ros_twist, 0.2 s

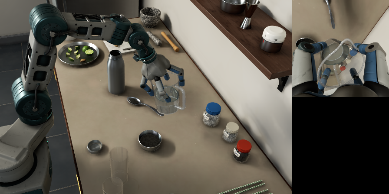R 652 123 213, 45 -11 -89, 83 -33 46, 104, tips 0 -65 157, 60 0 157, 0 58 157, -59 0 157. Camera 245 -699 990, 27 69 -67, 94 -33 4

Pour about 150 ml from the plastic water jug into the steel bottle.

twist: {linear: {x: -0.092, y: 0.209, z: 0.072}, angular: {x: -0.42, y: -0.17, z: 0.43}}
gripper: {position: 0.090}
thumb: {thumb_x: 0.000, thumb_y: -0.005, thumb_z: 0.005}
index: {index_x: 0.000, index_y: 0.000, index_z: 0.000}
middle: {middle_x: 0.000, middle_y: 0.000, middle_z: 0.000}
ring: {ring_x: 0.000, ring_y: 0.000, ring_z: 0.000}
